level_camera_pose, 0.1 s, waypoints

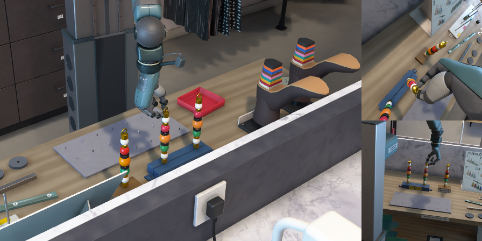R -16 850 1365, 46 80 39, -61 60 -52, 0, tips 9 35 123, 16 56 125, 7 44 67. Base. Camera 1048, 2 54 84, 100 -4 0
R496712591546580539439560448000t500500500i500500500m500500500 B500500500

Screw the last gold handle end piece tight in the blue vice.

R496712593560580497420560504000t507500501m500500502 B500500501
